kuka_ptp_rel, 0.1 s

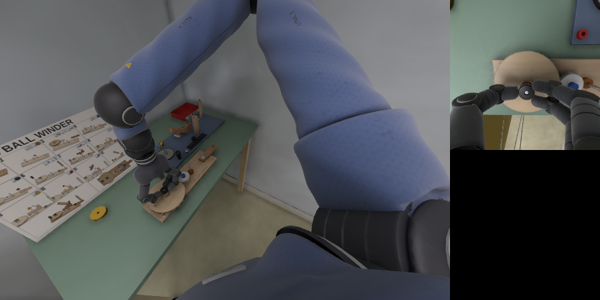R joints 119 15 -112 132 -60 12 -94, 495 34 67, -1 1 -100, 48 -88 -2, 21, tips 0 -22 159, 15 21 161, -15 22 161. Torso joints 589. Base. Camera 129 -40 577, 63 -32 -70, -45 -89 0

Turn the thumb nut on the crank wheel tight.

PTP_REL {A1 -0.29, A2 -0.05, A3 0.36, A4 -0.04, A5 -0.60, A6 -0.11, A7 9.47}
GRIP(5.2)
SET_thumb({thumb_x 0.0, thumb_y 3.4, thumb_z -2.8})
SET_index({index_x 0.0, index_y -4.8, index_z -1.9})
SET_middle({middle_x 0.0, middle_y -5.7, middle_z -2.4})
